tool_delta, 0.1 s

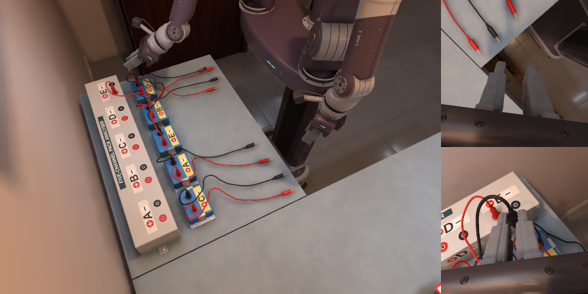R -312 689 790, -82 57 -3, -3 0 100, 12. L 256 671 477, -15 98 8, 42 -1 91, 25. Base. Camera 870, 0 84 54, 100 0 0

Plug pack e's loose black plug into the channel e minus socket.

R500499501500500500489 L500500500 B500500500
